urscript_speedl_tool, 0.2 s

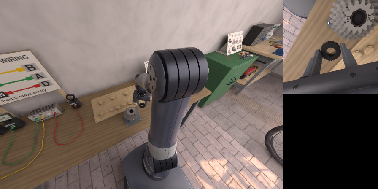R 3 547 420, 0 100 0, -99 0 15, 41. Base. Camera 688, 0 72 69, 100 0 0

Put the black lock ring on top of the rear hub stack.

speedl(in_tool([0.114, 0.190, -0.008, 0.02, -0.01, -0.50]), a=5)
rq_move(184)
set_base([0.000, 0.000, 0.00])
